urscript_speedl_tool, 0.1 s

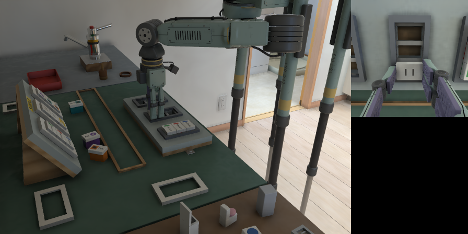R -70 482 965, 0 100 0, 43 0 -90, 43. Base. Camera 540, 0 47 88, 100 0 0

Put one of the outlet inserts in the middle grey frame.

speedl(in_tool([0.001, -0.001, -0.059, 0.00, 0.00, 0.00]), a=5)
rq_move(188)
set_base([0.000, 0.000, 0.00])
